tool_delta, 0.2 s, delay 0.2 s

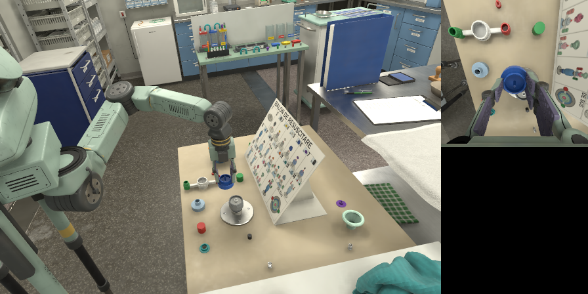R -45 637 741, 0 100 1, 100 0 9, 42. Base. Camera 767, -5 57 82, 100 10 0

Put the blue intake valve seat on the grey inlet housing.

R443525513500499482493
